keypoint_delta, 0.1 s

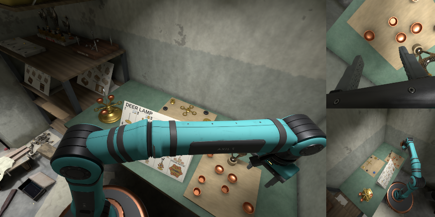R 347 529 246, 0 100 1, -48 -1 88, 62. Camera 805, 2 67 74, 100 -2 0

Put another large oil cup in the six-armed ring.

R535551474500499499500500499
